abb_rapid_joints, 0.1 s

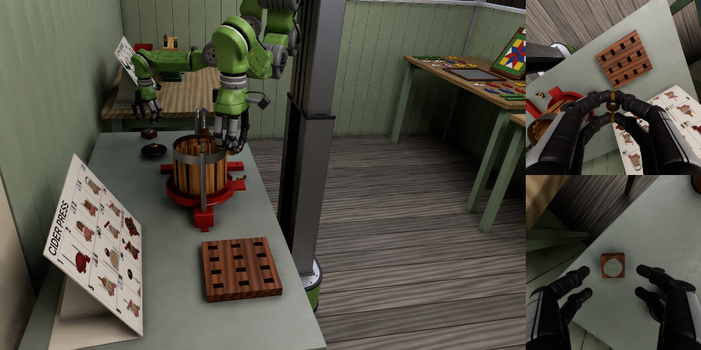R joints 16 5 33 49 147 105 -7, 514 -319 92, 0 0 -100, -75 66 0, 66, tips 18 -41 146, 18 41 146, -18 41 146, -18 -41 147. L joints 62 -27 93 50 110 160 -75, 259 534 345, 0 -1 -100, 53 85 0, 0, tips 18 7 147, 18 -8 147, -18 -8 146, -18 7 146. Torso joints 829. Base. Camera 386 1434 765, -20 -85 -48, -98 20 6
T_ROB_R: MoveAbsJ [15.7,5.1,32.5,49.3,146.9,105.1,-7.3], vmax, fine, tool0;
T_ROB_R: g_MoveTo 65.6;
T_ROB_R: Set_thumb [18.4,-40.7,146.5];
T_ROB_R: Set_index [18.4,40.9,146.5];
T_ROB_R: Set_middle [-18.4,40.7,146.5];
T_ROB_R: Set_ring [-18.4,-40.5,146.5];
T_ROB_L: MoveAbsJ [62.3,-27.0,93.5,50.4,109.6,160.0,-74.9], vmax, fine, tool0;
T_ROB_L: g_MoveTo 0.0;
T_ROB_L: Set_thumb [18.3,6.5,146.5];
T_ROB_L: Set_index [18.4,-8.4,147.0];
T_ROB_L: Set_middle [-18.4,-8.1,145.8];
T_ROB_L: Set_ring [-18.4,7.1,145.8];
Set_torso [829.1];
Set_base [0.0,0.0,0.0];

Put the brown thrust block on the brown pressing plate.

T_ROB_R: MoveAbsJ [15.7,5.7,31.5,48.8,147.5,103.7,-6.9], vmax, fine, tool0;
T_ROB_R: g_MoveTo 65.8;
T_ROB_R: Set_thumb [18.4,-40.6,146.5];
T_ROB_R: Set_index [18.4,41.1,146.5];
T_ROB_R: Set_middle [-18.4,41.5,146.4];
T_ROB_R: Set_ring [-18.4,-40.6,146.5];
T_ROB_L: MoveAbsJ [62.4,-27.0,93.5,50.3,109.6,160.1,-74.9], vmax, fine, tool0;
T_ROB_L: Set_thumb [18.3,-11.0,137.7];
T_ROB_L: Set_index [18.4,16.9,133.2];
T_ROB_L: Set_middle [-18.4,14.8,133.6];
T_ROB_L: Set_ring [-18.4,-15.4,133.8];
Set_base [0.1,-0.1,0.0];
